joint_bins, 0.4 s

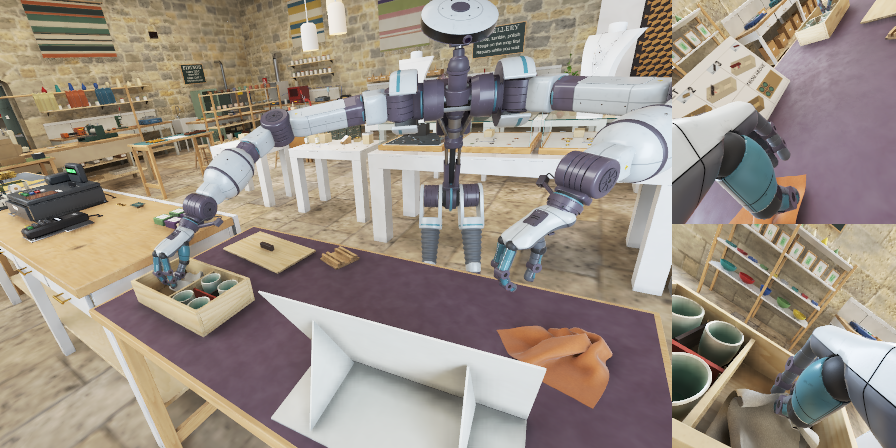R joints 97 78 -106 62 93 -12 10, 715 -872 898, 24 -9 -97, 90 -35 26, 0, tips 21 47 153, 33 63 155, 5 61 155. L joints 107 45 -99 98 92 -42 -10, 742 91 973, 1 -1 -100, -51 86 -1, 40, tips 21 -28 153, 30 -88 155, 6 -88 154. Torso joints 502. Base. Camera 1463 -105 1421, -88 -26 -39, -24 97 -11

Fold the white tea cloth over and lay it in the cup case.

90 117 165 109 166 152 84 0 128 128 128 128 128 128 128 128 128 128 128 128 128 128 128 128 86 128 128 128 128 128 128 128 128 128 128 128 128 128
